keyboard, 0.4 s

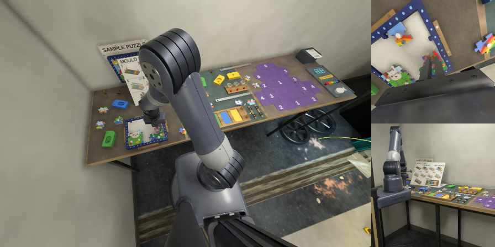R -162 673 336, 1 100 0, 100 -1 6, 10. Base. Camera 732, 0 88 47, 100 0 0

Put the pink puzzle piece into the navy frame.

> f15 x4
